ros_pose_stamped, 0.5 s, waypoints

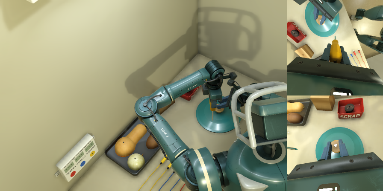R 500 -30 85, 41 58 -70, 81 -58 0, 24. L 413 41 241, 0 0 -100, -99 14 0, 27. Base. Camera -491 410 1552, 62 -6 -78, -23 -97 -11
right_pose: {position: {x: 0.5000, y: -0.0304, z: 0.0852}, orientation: {x: -0.822, y: -0.421, z: -0.341, w: 0.177}}
right_gripper: {position: 0.0237}
left_pose: {position: {x: 0.4128, y: 0.0414, z: 0.2408}, orientation: {x: -0.658, y: 0.753, z: -0.001, w: 0.000}}
left_gripper: {position: 0.0270}
base: {forward: 0.0000, left: 0.0000, turn_left: 0.000}

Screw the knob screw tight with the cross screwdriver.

right_pose: {position: {x: 0.4721, y: -0.0607, z: 0.0792}, orientation: {x: -0.834, y: -0.369, z: -0.372, w: 0.170}}
right_gripper: {position: 0.0637}
left_pose: {position: {x: 0.4948, y: -0.0196, z: 0.2328}, orientation: {x: -0.766, y: 0.643, z: 0.002, w: 0.002}}
left_gripper: {position: 0.0000}
base: {forward: -0.0001, left: -0.0003, turn_left: 0.000}
